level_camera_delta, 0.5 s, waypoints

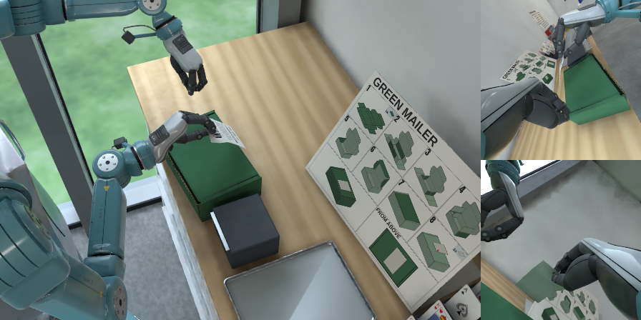R -77 902 789, 77 50 40, 44 -86 24, 0, tips 16 40 123, 21 51 125, 4 51 124. L -124 942 954, 7 100 -6, -74 9 67, 0, tips 15 -42 124, 21 -50 125, 4 -49 125. Base. Camera 1908, 0 79 62, 100 1 0

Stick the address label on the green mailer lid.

R469573484489498522500t500506498i500495498m499498499 L541520436490502489500t502491497i499507498m500502499 B500500500
